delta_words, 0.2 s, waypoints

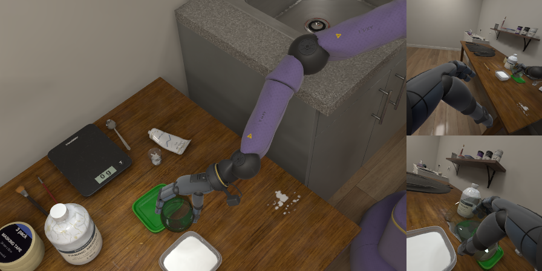R -149 963 533, -42 84 -35, -91 -38 18, 73, tips 17 -2 106, 26 86 107, 7 86 107. L 396 815 336, -54 63 56, 72 0 70, 83, tips 17 11 104, 26 -92 107, 7 -92 107. Camera 1078, -7 78 62, 100 9 0

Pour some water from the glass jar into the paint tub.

R up 1 tipaway 0 close 15t501536498i500471498m500483500 L right 0 tipaway 0
